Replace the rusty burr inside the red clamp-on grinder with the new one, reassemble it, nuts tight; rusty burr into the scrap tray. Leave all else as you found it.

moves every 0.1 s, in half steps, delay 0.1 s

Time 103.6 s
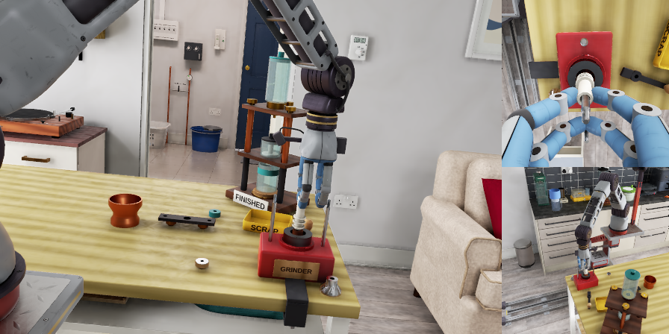C515 R538570466500600500501500600010t519487646i518513646m482506644r482494644e477454415

R500432500
R500420500
R500418500
R500420500
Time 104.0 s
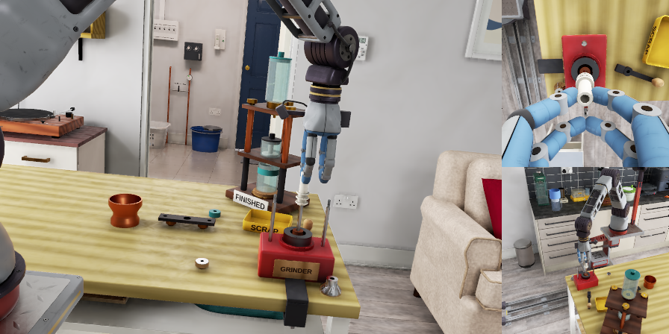C515 R538554466500600500501500600010t519487646i518513646m482506644r482494644e473449412

R498426501498498501500
R496438501498492501500
R494454506500486500500
R488476513500482500500
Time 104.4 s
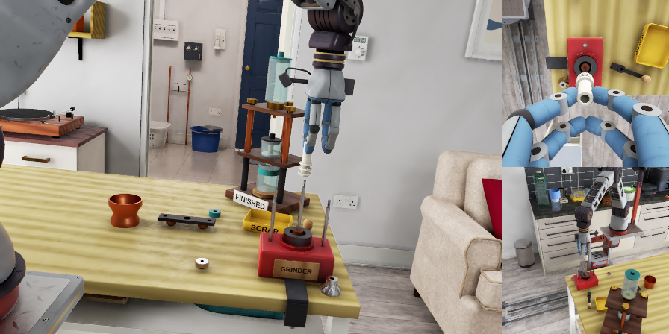C515 R537541467500600500495500600010t519487646i518513646m482506644r482494644e469445409

R480496522500480500500
R471516532500478500500
R463532539500476500500
R459546547500474500500
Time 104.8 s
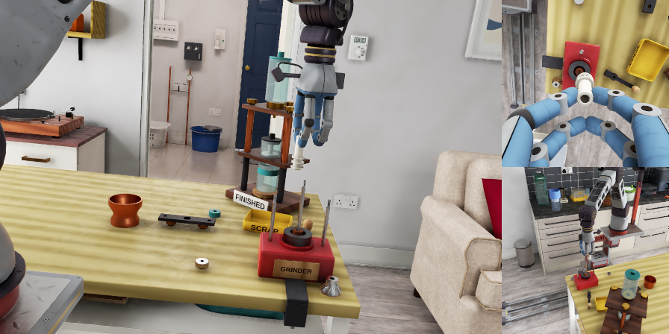C515 R532543473500600500480500598010t519487646i518513646m482506644r482494644e467446412

R457552547500472500500
R457556547500472500500
R459560545500472500500
R462566541500472500500
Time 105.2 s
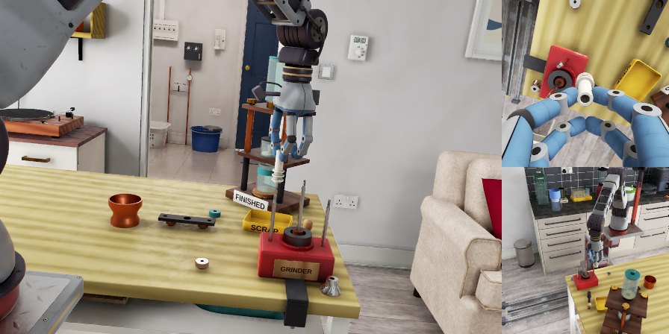C515 R524553482500600500463500593010t519487646i518513646m482506644r482494644e466448417

R466568536500472500500
R471572532500472500500
R476576528500472500500
R479580525500472500500
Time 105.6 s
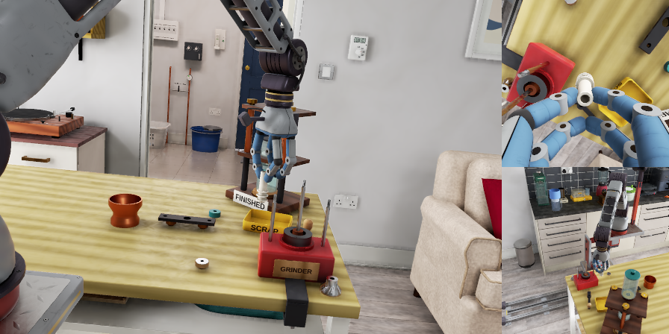C515 R517570489500600500443501582010t519487646i518513646m482506644r482494644e467456427

R483580519500474500500
R488576513500476500500
R492570507502478499500
R497560503502480499500
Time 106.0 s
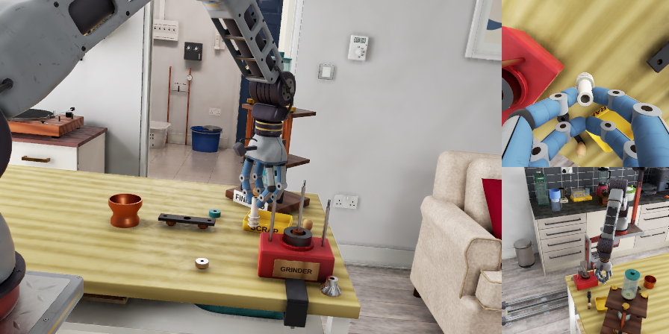C515 R514586492500600500429500571010t519487646i518513646m482506644r482494644e469463433

R499546503500484500500
R501530502500490500500
R501516502
R500508500
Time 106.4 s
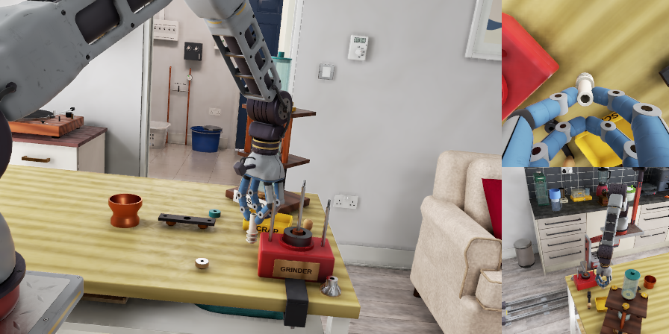C515 R514593493500600500424500565010t519487646i518513646m482506644r482494644e470467436

R500504500
hold
hold
R500504500
R500508500t500509497i501487495m500492497r500508497
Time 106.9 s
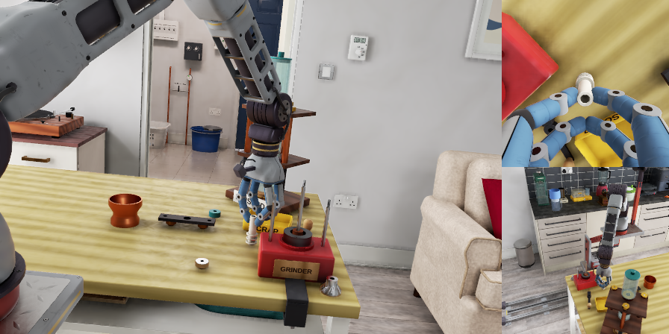C515 R514594493500600500424500565010t519487646i518513646m482506644r482494644e471468436

R500510500t500503499i500495499m500497499r500503499
R500506500t500499500i500501500m500501500r500499500
R500504500
hold
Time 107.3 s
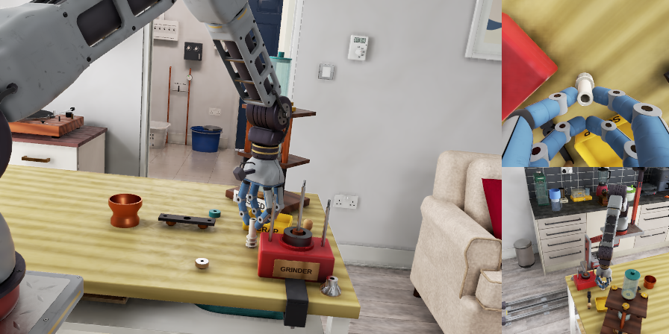C515 R514595493500600500424500565013t519485646i518515647m482507644r482493644e471468436

Rt500499500i500501500m500501500r500499500
Rt500497500i500503500m500503500r500497500
Rt500493500i500506500m500509501r500491501
Rt500494500m500511502r500490502
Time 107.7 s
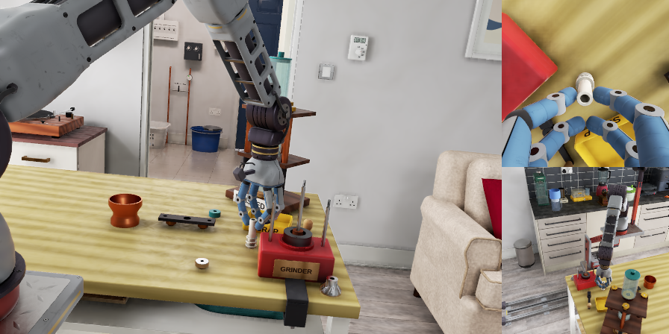C515 R514595493500600500424500565017t519483646i518517646m482509644r482491644e471469437

Rt500497500i500503500m500510502r500490502
R500498500
R500484500t500497500i500504500m500507501r500493501
R500470500t500494500i500507500m500509500r500491500
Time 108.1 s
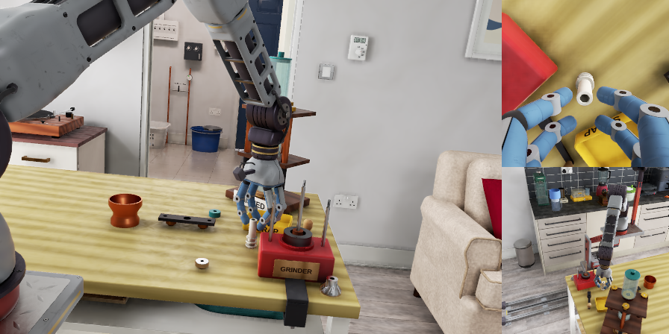C515 R514594493500600500424500565027t519478646i518521646m482520646r482480646e471468436

R499456498507496495500t500490500i500510500m500511500r500489500
R499448496512494491500t500489500i500512500m500512500r500488500
R501440496517492488500t500489500i500512500m500513500r500487500
R501442496518492485500t500489500i500512500m500513500r500487500
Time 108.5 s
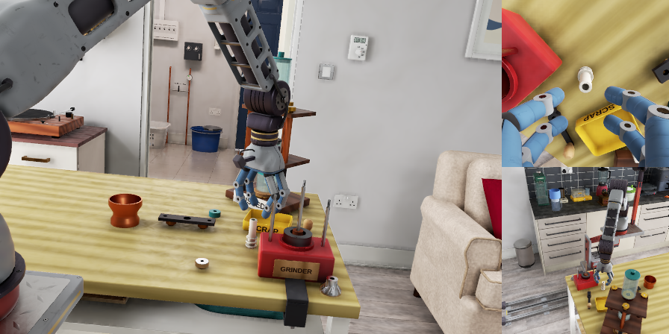C515 R514585492505600506422500563048t519468646i518531646m482531646r482469646e468462432

R502444493518494485500t500492500i500509500
R503444490520494484500
R507444489521496486500
R505444485522498486500
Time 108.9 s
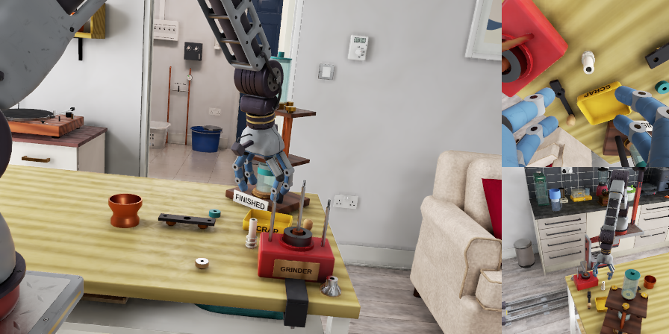C515 R515572491516596522419500559067t519458646i518541646m482542646r482458646e461448421

R507446485522500484500
R510446481522502484500
R514450480522504484500
R516452475522506484500
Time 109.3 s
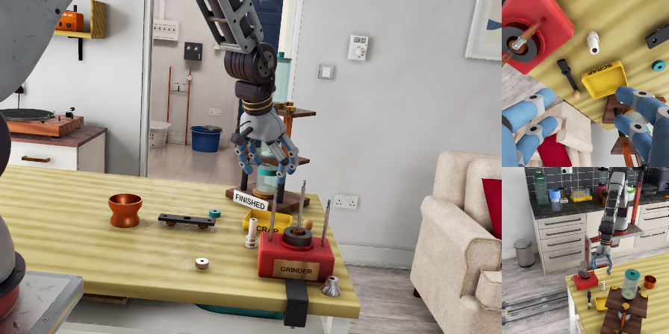C515 R518561488527589536420500560067t519458646i518542646m482542646r482458646e456440411

R518456472522510484500
R521460469522512484500
R523466464520516484500
R526470461519518482500
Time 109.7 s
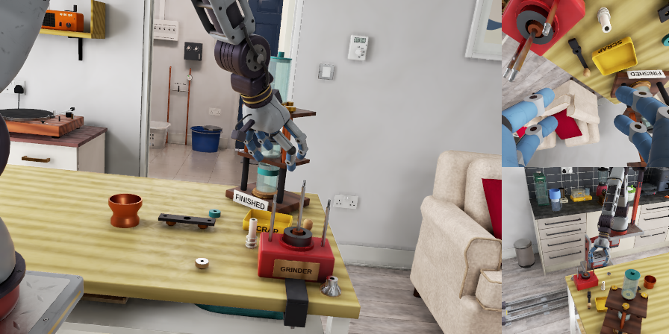C515 R521553483539580545424500565067t519458646i518542646m482542646r482458646e453436405

R530478459517520483500
R531490457515524484500
R530506459515528484500
R526524465513530483500
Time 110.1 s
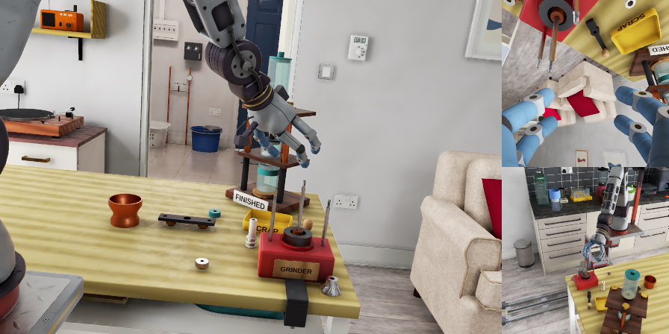C515 R529549473557567547437499578067t519458646i518542646m482542646r482458646e451433400

R522542473511530483500
R516550479511532483500
R510556488509534484500
R505558492507536485500
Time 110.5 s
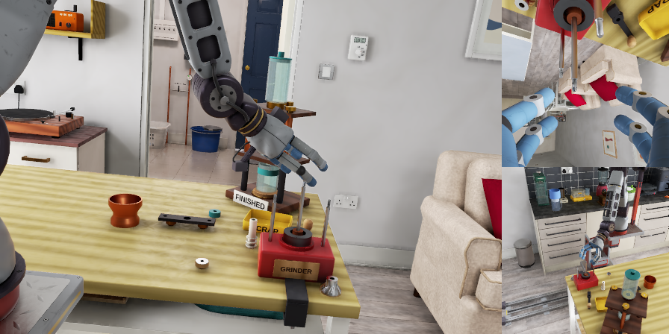C515 R533557468572558538454499589067t519458646i518542646m482542646r482458646e455437407

R505558496505536485500
R503558497503536486500
R502560499502534489500
R501560502502534489500
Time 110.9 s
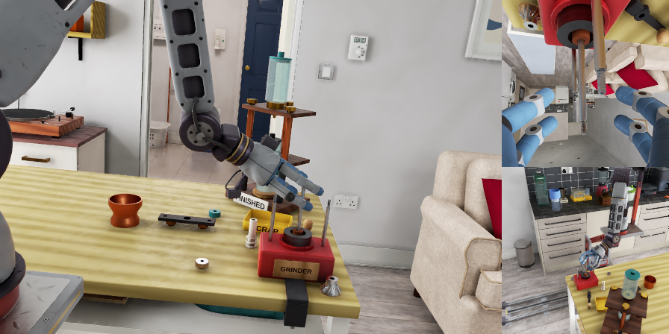C515 R534570467586548517480500598067t519458646i518542646m482542646r482458646e460452427

R501556502503532490500
R499550503501530491500
R500534500501518496500
R499522503
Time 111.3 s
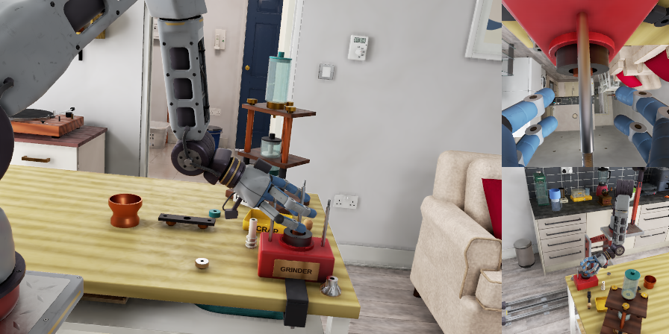C515 R534580467591542500500500600067t519458646i518542646m482542646r482458646e461464439

R502508499
R501504502500500500500
hold
hold
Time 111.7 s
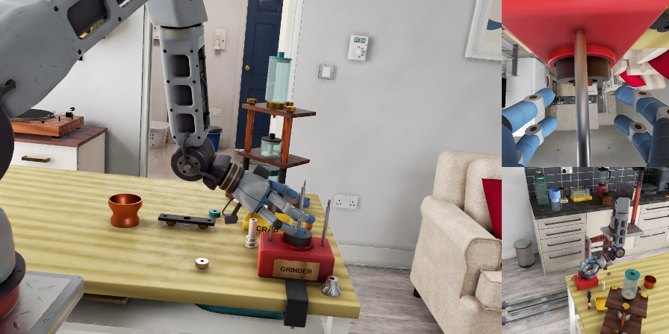C515 R534581466591542500500500600067t519458646i518542646m482542646r482458646e461465440

R501508497
R502514495
R501522497
R500524500t500502500i500498500m500498500r500502500
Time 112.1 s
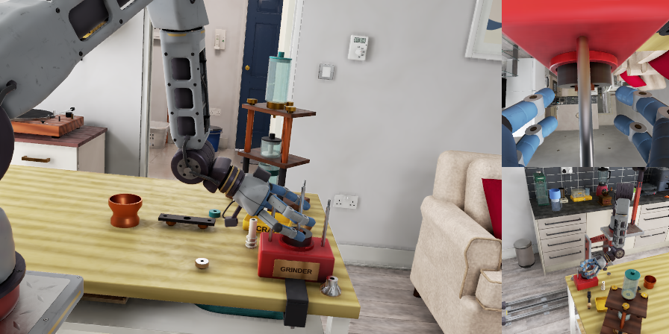C515 R535584466591542500500500600067t519458646i518542646m482542646r482458646e462467441

R500522500t500505500i500495500m500495500r500505500
R500516500t500509500i500491500m500491500r500509500
R500508500t500511500i500489500m500489500r500511500
Rt500501500i500499500m500499500r500501500
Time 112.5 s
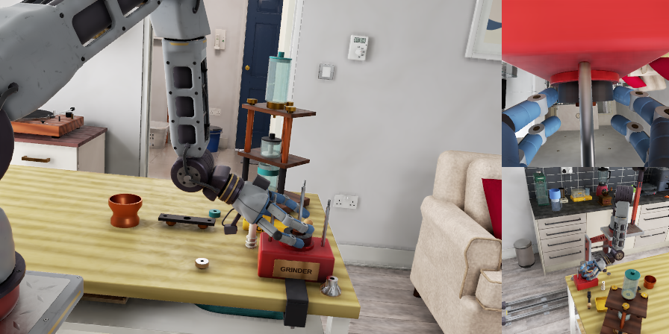C515 R534587466591542500500500600056t519464647i518536647m482535646r482465646e463469442

Rt500506499i500491499m500493499r500507499
Rt500511498i500481496m500486497r500514497
Rt500516496i500475494m500479495r500521495
hold
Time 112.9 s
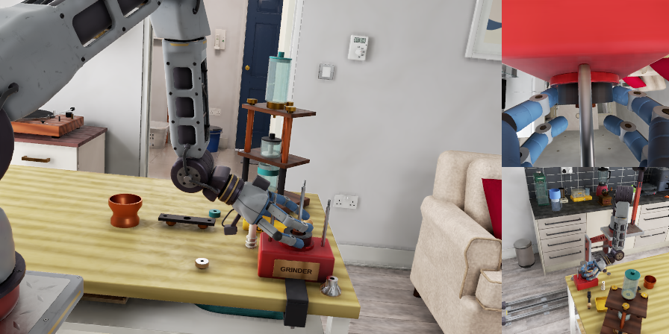C515 R535587466591542500500500600054t518465646i518535646m482522644r482478644e463469442

Rt500521495i500472493m500486496r500514496
Rr500507498
Rm500496499
Rr500501500
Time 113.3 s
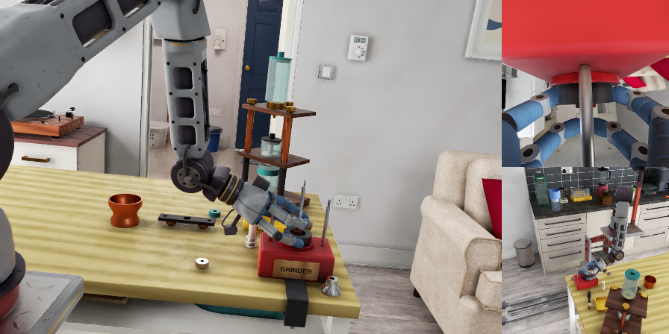C515 R534587466591542500500500600053t518466646i518535646m482509640r482490641e463469442

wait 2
R500486500
R500470500
R500446500
R500432500
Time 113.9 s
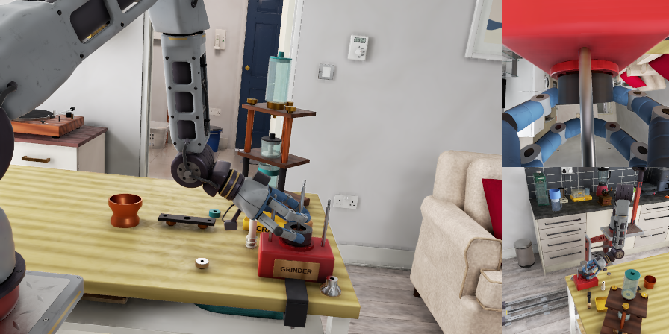C515 R534583466591542500500500600053t519466646i518536647m482509640r482490641e462467441

R500420500
R500418500
R500418500
R499418498
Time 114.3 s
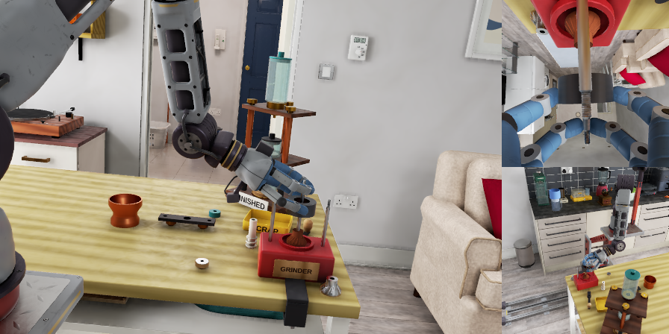C515 R535565466591543500500500600053t519466646i518536647m482509640r482490641e456453430

R499420498
R498424501
R494436502
R489450504
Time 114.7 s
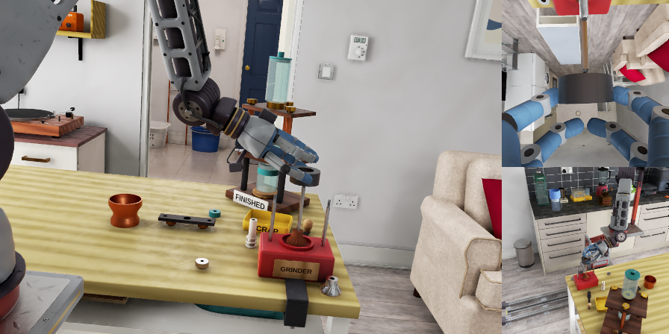C515 R534550466590543500500500600053t519466646i518536647m482509640r482490641e451443421

R479472507
R470492511
R454512514
R441526519
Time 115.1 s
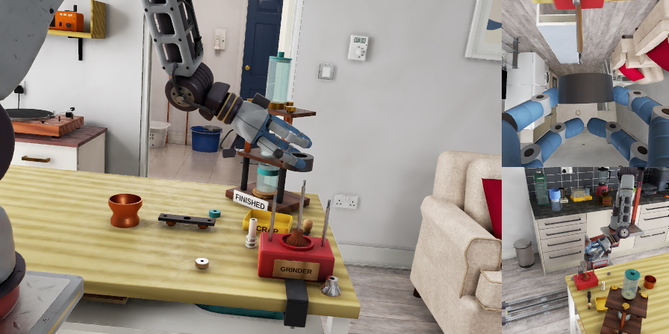C515 R528547468590543500500500600053t519466646i518536647m482509640r482490641e447442421

R432534522
R430538523
R428540524
R428544524
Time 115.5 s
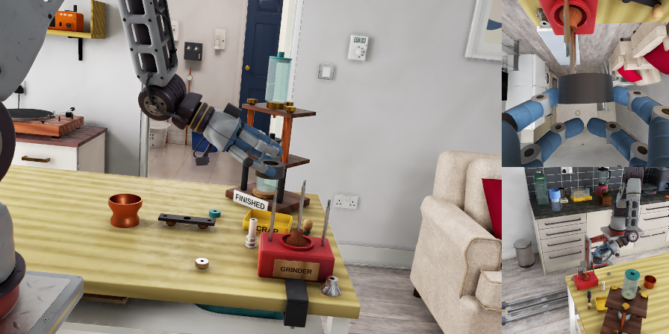C515 R513555473591542500500500600053t519466646i518536647m482509640r482490641e441446429

R430546523
R433550522
R439556520
R443562518
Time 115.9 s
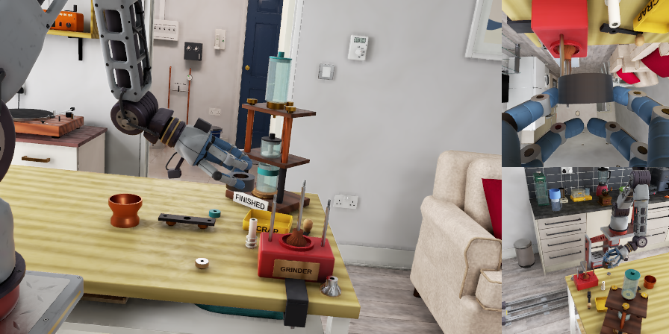C515 R500566477591542500500500600053t519466646i518536647m482509640r482490641e434453439

R451568518
R457572516
R464578511
R470578511
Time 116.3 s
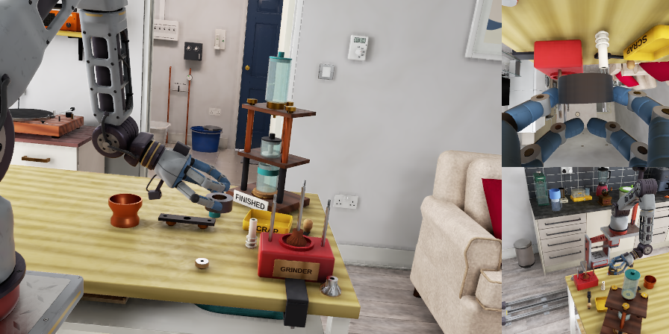C515 R490581480591542500500500600053t519466646i518536647m482509640r482490641e429464450

R481576507
R487572505
R492560503
R496548501
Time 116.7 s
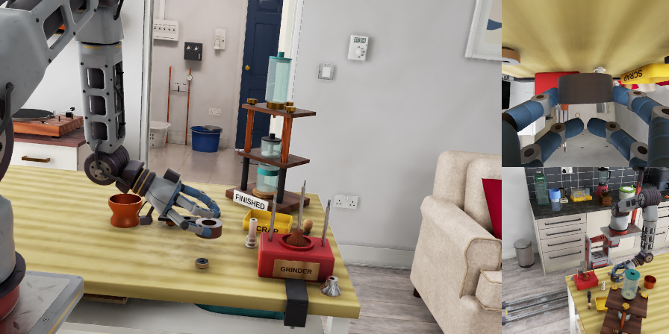C515 R487596481591542500500500600053t519467646i518536647m482509640r482490641e427477458

R500530500
R500518500
R500506500
hold
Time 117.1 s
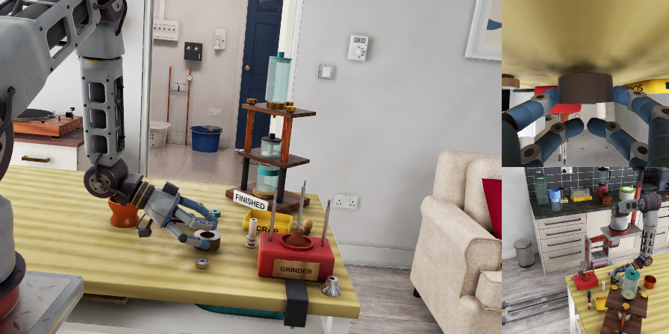C515 R487600481591542500500500600053t519467646i518536647m482509640r482490641e427481460

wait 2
R500502500
R500506500500502500500t500514497i500478495
R500510500t500505499i500492499
R500508500t500499500i500501500
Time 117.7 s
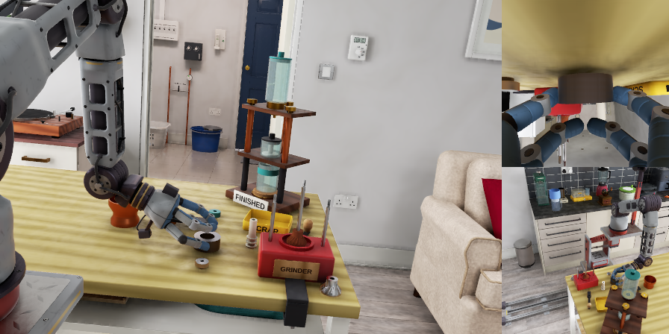C515 R487601481591542499501500600054t519466646i518536647m482509640r482490641e427482461

Rm500501500r500499500
Rt500499500i500501500m500502500r500498500
hold
Rt500497500i500502500m500504501r500496501
Rt500493500i500506500m500512503r500488503
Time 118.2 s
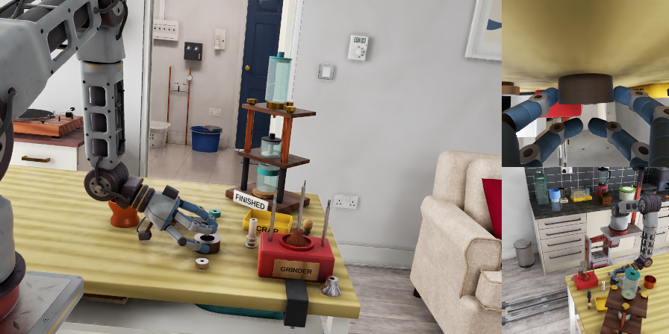C515 R487602481591542499501500600058t519464646i518538647m482511640r482489641e427483461

Rt500490500i500510500m500522505r500478505
Rt500493500i500508500m500526505r500475505
Rt500497500i500504500m500521503r500480503
R500498500t500501500i500499500r500488501
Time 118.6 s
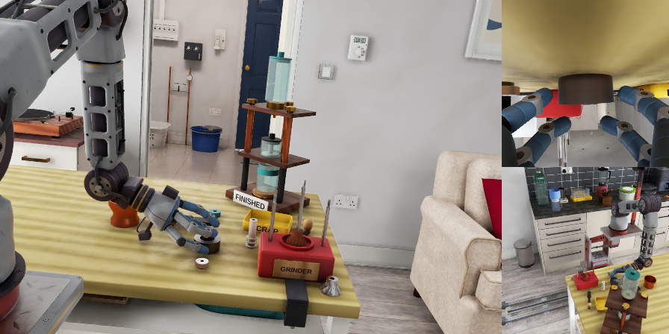C515 R487602481591542499501500600076t519455646i518547647m482533646r482467646e428483461

R500486500t500502500m500506500r500494500
R500470500t500503500i500497500
R502446499i500497500
R506424498i500499500m500498500r500502500
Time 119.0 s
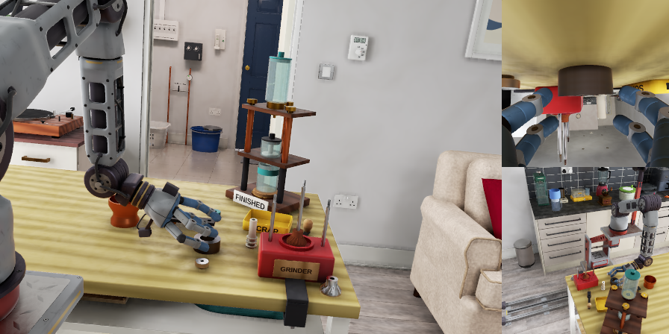C515 R487598481591542499501500600072t519457646i518545647m482541646r482459646e427477458

R514404493t500504500i500496500m500494500r500506500
R526396491t500508500i500493500m500491500r500509500
R543396484500500500500t500510500i500490500m500489500r500511500
R557402482t500511500i500489500m500488500r500512500
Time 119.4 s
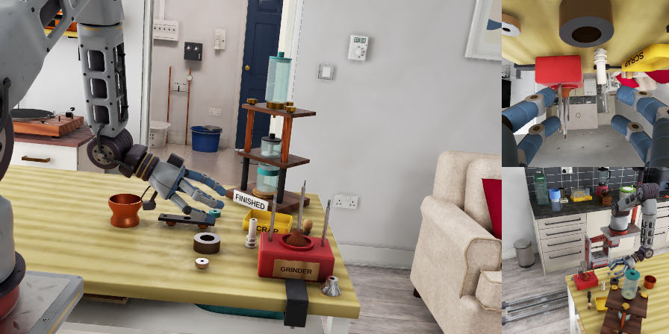C515 R491578480591542499501500600061t519463647i518540647m482535646r482465646e430460446

R574416475t500511500i500488500m500490500r500510500
R585430471t500505500i500488500m500496500r500505500
R597446469t500505500i500494500m500497500r500503500
R599462469t500503500i500495499
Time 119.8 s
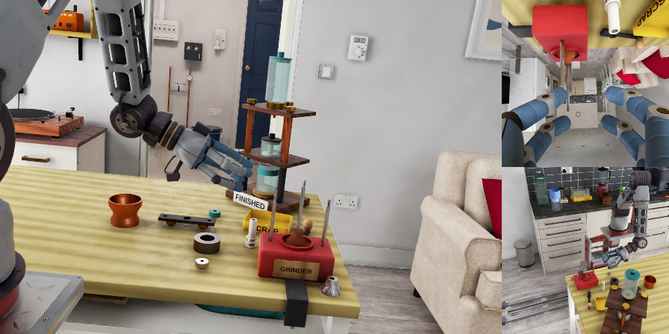C515 R507561475590543499501500600037t519474647i518527647m482525646r482475646e439449433

R593484469t500506499i500493498m500492498r500509498
R582500473499498498500t500501500i500498500m500499500r500501500
R568522478
R555542482
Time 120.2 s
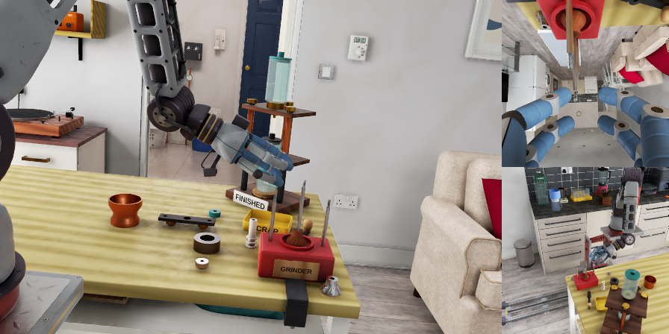C515 R525559469591542500500500600028t519478646i518522646m482521646r482479646e450449429

R542564487
R533578490
R519582495
R509574497
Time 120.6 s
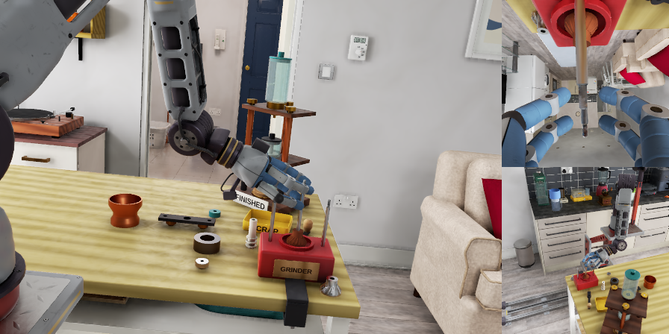C515 R534573466591542500500500600031t519476646i518523647m482523646r482477646e459460436

R502558499
R500542500t500501500i500498500m500499500r500501500
R498526501t500505500i500495500m500496500r500505500
R498516501
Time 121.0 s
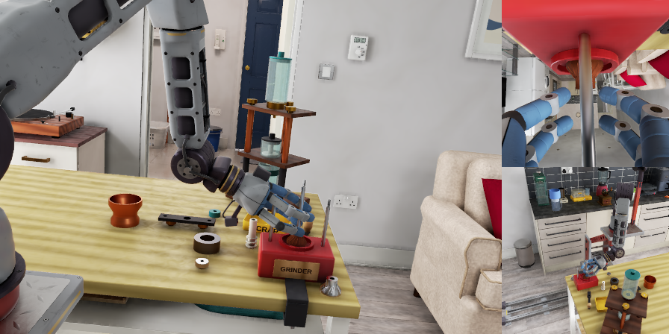C515 R534583466591542500500500600031t519477646i518523647m482523646r482477646e462466440

R500508500t500505500i500495500m500496500
Rt500505500i500495500m500496500r500505500
Rt500505500i500495500m500496500
Rt499500500i500500499m500496500r500505500
